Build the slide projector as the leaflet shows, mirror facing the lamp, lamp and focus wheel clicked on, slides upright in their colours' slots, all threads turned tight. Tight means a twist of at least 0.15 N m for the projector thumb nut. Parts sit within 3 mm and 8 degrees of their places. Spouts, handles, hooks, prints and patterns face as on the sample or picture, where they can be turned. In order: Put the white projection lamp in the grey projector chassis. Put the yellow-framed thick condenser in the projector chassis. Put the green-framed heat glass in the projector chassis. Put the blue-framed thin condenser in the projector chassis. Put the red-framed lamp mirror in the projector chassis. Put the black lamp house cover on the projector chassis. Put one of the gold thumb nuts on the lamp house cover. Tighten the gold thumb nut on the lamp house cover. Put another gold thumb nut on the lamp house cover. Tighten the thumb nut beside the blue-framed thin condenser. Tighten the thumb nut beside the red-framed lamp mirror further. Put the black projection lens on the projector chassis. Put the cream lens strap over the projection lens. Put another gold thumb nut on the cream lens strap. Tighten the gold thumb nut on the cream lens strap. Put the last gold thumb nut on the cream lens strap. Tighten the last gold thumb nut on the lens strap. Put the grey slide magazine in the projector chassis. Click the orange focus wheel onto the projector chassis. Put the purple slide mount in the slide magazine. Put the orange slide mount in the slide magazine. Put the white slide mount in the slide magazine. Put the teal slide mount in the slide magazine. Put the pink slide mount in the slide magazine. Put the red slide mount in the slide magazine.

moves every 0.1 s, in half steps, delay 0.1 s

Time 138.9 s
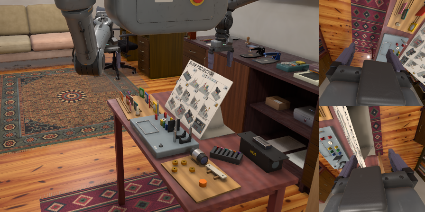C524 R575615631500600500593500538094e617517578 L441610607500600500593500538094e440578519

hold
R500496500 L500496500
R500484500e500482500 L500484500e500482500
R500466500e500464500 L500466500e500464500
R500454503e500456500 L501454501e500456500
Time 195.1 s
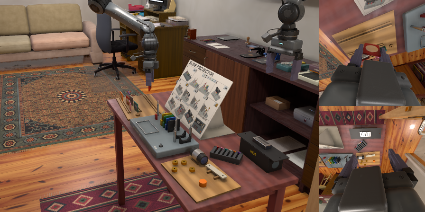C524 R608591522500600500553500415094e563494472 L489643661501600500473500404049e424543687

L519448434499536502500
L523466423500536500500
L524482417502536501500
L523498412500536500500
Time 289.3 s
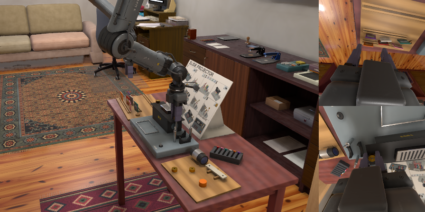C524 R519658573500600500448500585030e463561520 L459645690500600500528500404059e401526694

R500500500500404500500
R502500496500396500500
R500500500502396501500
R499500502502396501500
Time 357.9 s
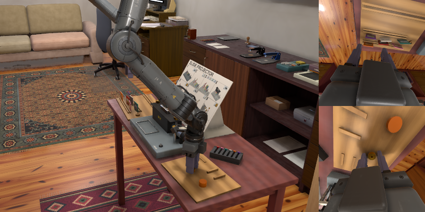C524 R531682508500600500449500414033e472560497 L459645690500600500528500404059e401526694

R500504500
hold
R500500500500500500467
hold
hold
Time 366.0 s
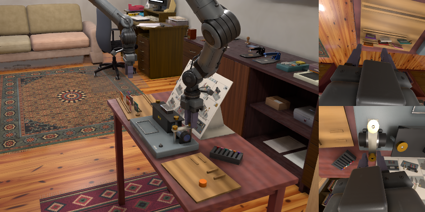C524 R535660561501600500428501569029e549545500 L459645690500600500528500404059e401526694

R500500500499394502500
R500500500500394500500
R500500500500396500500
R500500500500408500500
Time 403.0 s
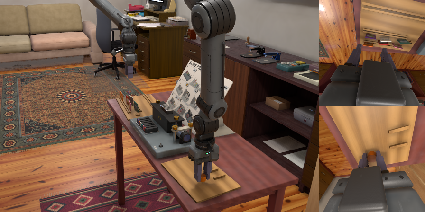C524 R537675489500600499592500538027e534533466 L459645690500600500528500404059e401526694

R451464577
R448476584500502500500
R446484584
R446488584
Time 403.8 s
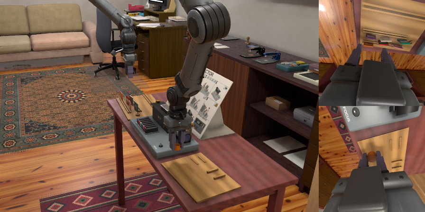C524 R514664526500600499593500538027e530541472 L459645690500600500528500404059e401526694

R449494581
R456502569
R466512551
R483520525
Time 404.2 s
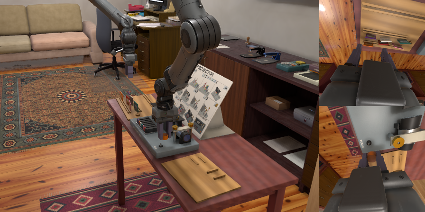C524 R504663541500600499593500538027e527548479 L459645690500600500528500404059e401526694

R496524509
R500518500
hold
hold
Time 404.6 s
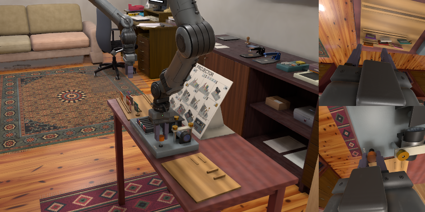C524 R502668545500600499593500538027e525552483 L459645690500600500528500404059e401526694

hold
hold
R501508498
R501518498
R501520498
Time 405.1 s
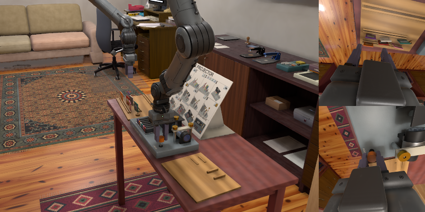C524 R502670544500600499593500538027e524552484 L459645690500600500528500404059e401526694

R500520500
R500518500
R498514499
R501510498501500498500
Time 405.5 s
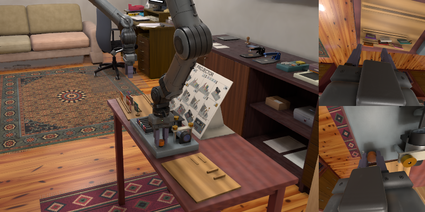C524 R502673544500600499593500538027e524553485 L458645690500600500528500404059e401526694

hold
R500502500
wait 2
R500508500
R500512500
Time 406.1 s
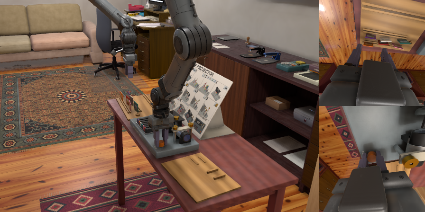C524 R502674544500600500593500538027e523554486 L459645690500600500528500404059e401526694

R500518500
R500522500
hold
hold
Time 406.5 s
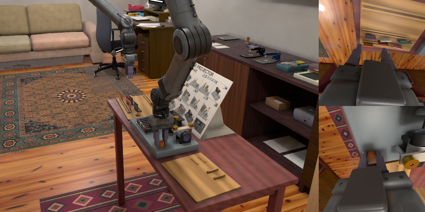C524 R502674544500600500593500538027e523554486 L459645689500600500528500404059e401526694

R500514500
R500508500
R500502500
R500496500
hold
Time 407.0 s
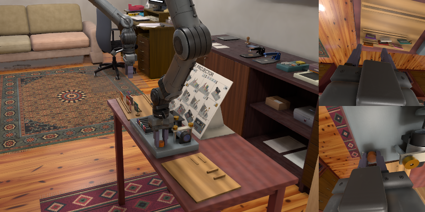C524 R502674544500600500593500538027e523554486 L459645690500600500528500404059e401526694

R500494500
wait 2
R500494500500500500510
R500494500500500500508
hold
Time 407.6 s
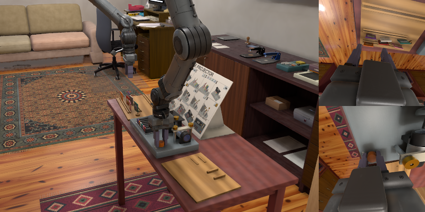C524 R502674544500600500593500538027e523554486 L459645690500600500528500404059e401526694

hold
hold
hold
hold
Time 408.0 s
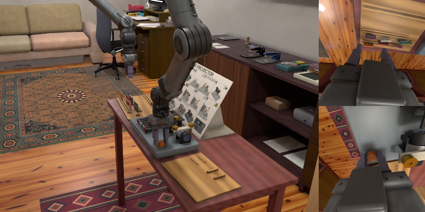C524 R502673544500600500593500538035e523554485 L459645690500600500528500404059e401526694

hold
R503484497
R505462493500500500516 L497506501
R515444478 L496528500
R527432466 L493554501
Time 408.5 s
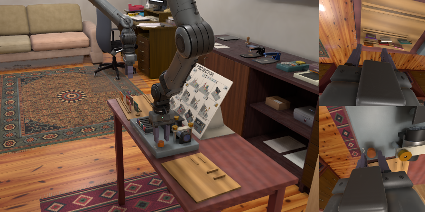C524 R503668543500600500593500538035e524552483 L458646690500600500528500404059e401526694

R540432450 L494574500
R547440439 L496578500
R552452431 L497562501
R556460428e536428454 L497540501
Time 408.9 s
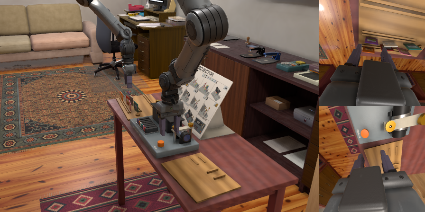C524 R513653530500600500593500538051e532536468 L457663690500600499528500404059e406537688

R558466427 L499520502
R559472425
R558476422
R557478424
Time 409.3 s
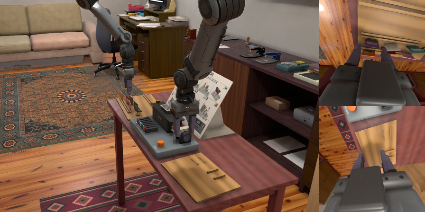C524 R525647515500600500593500538051e537524461 L457666690500600500528500404059e407538687

R558482429
R551488435
R535502452
R520512474
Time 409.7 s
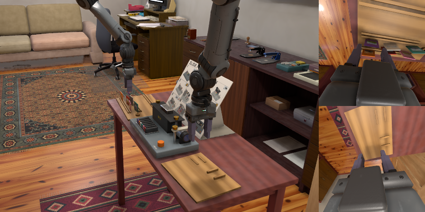C524 R537644499500600500593500538051e540510456 L457666690500600500528500404059e407538687

R508510490
R503504497
hold
hold
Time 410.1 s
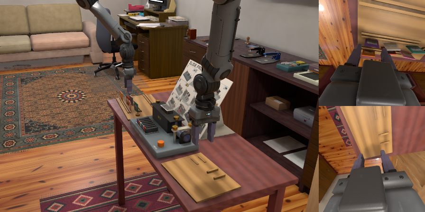C524 R538645498500600500593500538051e540510456 L457666690500600500528500404059e407538687

L502520501
L504538502
L503544499
L500536500
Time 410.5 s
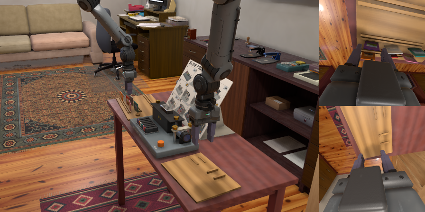C524 R538645498500600500593500538051e540511456 L457671690500600500528500404059e410541685

L499520502
L500506500
hold
L498500499500500500497
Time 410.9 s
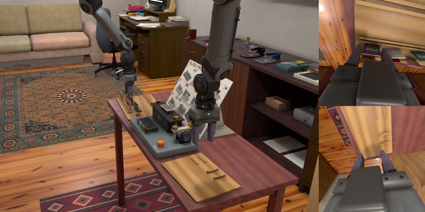C524 R538645498500600500593500538051e540511456 L457675691500600500528500404059e413544683

hold
hold
hold
hold
L500500500500500500497
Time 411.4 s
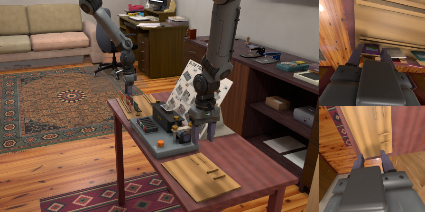C524 R538645498500600500593500538051e540511456 L457675691500600500528500404056e412544683

hold
L500500500500500500497
hold
L500500500500500500497
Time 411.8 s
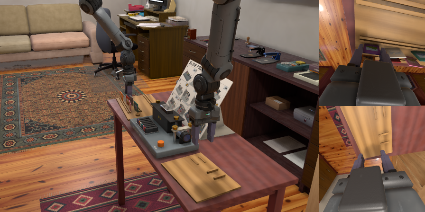C524 R538645498500600500593500538051e540511456 L457675691500600500528500404050e412544683

hold
L500500500500500500497
hold
L500500500500500500497
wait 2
L500480500
L501458498500504500500
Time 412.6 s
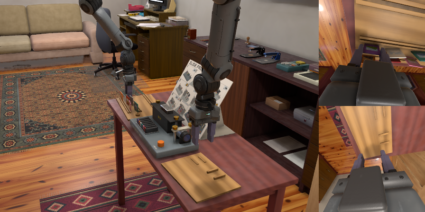C524 R538645498500600500593500538051e540511456 L457674690500600500528500404049e412544683

L500434494500512500500
L505418483500520500500e469446537
L510416470500528500500
L515422454500534500500
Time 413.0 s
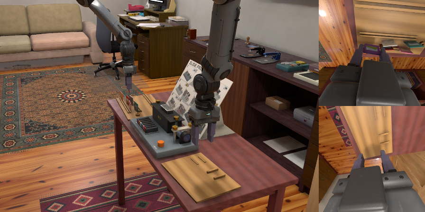C524 R538645498500600500593500538051e540511456 L458657687500600500514500401049e405533691

L518436436500536500500
L520448426500536500500
L524462417498536499500
L525474413497534501500
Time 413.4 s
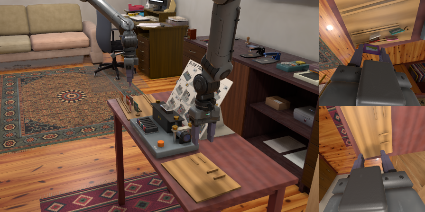C524 R538645498500600500593500538051e540511456 L462646674500600500490500400049e403530693

L526482411499536502500
L526488411500536500500
L524494410500534500500
L524498410500534500500
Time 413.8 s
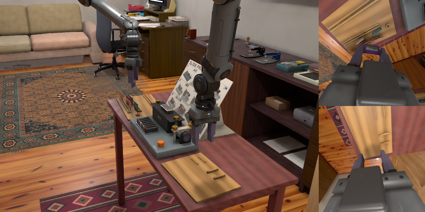C524 R538645498500600500593500538051e540511456 L468642652500600500461500408049e409537689

L527502409500536500500e544542473
L525506409500536500500e550544469
L527508409500534500500
L524510410500534500500
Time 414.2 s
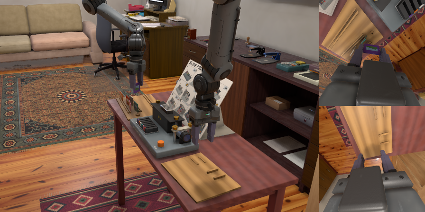C524 R538645498500600500593500538051e540511456 L473643634500600500440500420049e416545684

L524512410500536500500
L523514412500536500500
L523518412500534500500
L524522415500534500500
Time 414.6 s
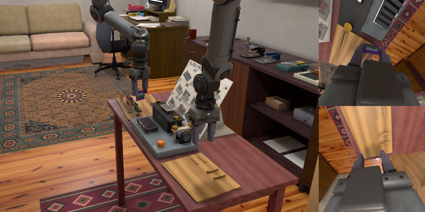C524 R538645498500600500593500538051e540511456 L479646612500600500419500441049e430556671

L521532424500534500500e564520455
L517542438500530500500
L510542465500520500500
L504536486500510500500
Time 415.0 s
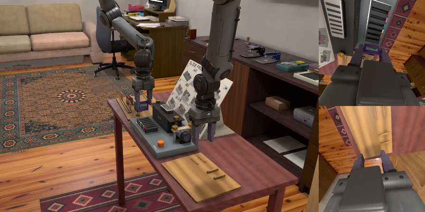C524 R538645498500600500593500538051e540511456 L483653599500600501409500459049e440559664

L501520498
hold
hold
L499500502
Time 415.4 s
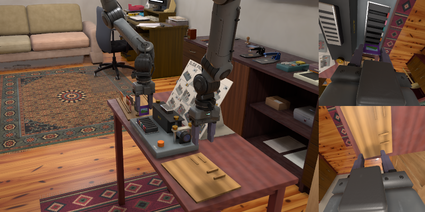C524 R538645498500600500593500538051e540511456 L483657598500600501408500462049e443559662

L499502502
L498512499503498493500
L496522500505498487500
L493524501505498489500
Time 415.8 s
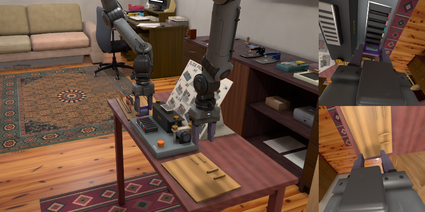C524 R538645498500600500593500538051e540511456 L483659598504600502408504461049e444559662

L496518500502500494500
L497508497
L497504497
L496504498
